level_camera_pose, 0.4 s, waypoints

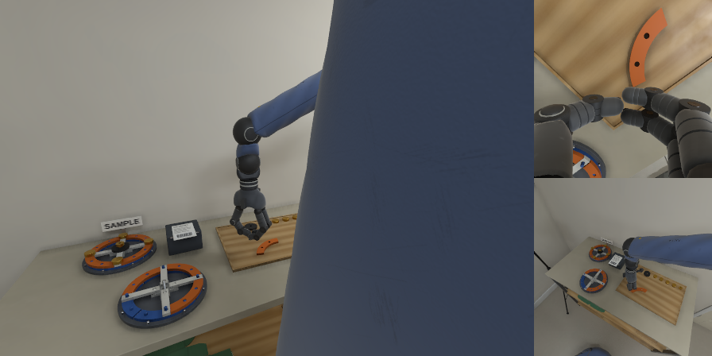R -60 413 749, 1 100 1, 93 0 -38, 0, tips 0 -11 158, 15 8 160, -15 8 160. Base. Camera 491, 0 26 97, 100 1 0
R485603437501600501593500462000t500500500i500500500m500500500 B500500500

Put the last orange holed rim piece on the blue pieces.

R491601443501600500590499457030t500484501i500517500m500517500
